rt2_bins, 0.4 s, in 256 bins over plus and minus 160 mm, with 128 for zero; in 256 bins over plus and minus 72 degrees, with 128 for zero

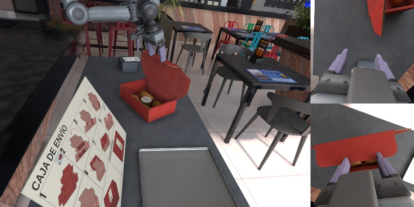R 395 -145 281, 38 4 -93, 10 -99 0, 74. L 488 126 217, 1 -8 -100, -97 24 -3, 74. Base. Camera -92 -827 566, 50 67 -55, 84 -53 12

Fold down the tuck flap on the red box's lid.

0 138 129 89 128 124 128 55 128 128 128 128 128 128 55 128 128 128
